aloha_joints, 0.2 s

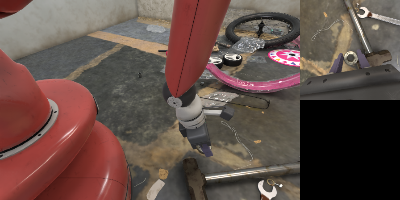R joints 48 58 13 127 -150 32 -19, 399 -268 90, 24 -31 -92, -80 -60 0, 42. Torso joints 32. Camera 87 -365 523, 54 55 -63, 66 -74 -8
[0.835, 1.020, 0.235, 2.221, -2.626, 0.562, -0.326, 0.38, 0.032]

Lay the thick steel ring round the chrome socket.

[0.733, 0.937, 0.252, 2.272, -2.513, 0.547, -0.331, 0.28, 0.032]
